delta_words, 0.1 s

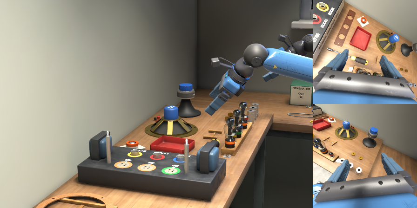R 432 448 2127, -86 51 2, -18 -35 92, 94. L 178 456 1672, -56 76 35, 23 -26 94, 94. Base. Camera 643, 0 26 96, 100 2 0

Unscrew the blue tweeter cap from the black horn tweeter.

R left 1 up 1 near 1 tipaway 2 ccw 1 L up 1 away 2 tipnear 1 cw 2 tipleft 1
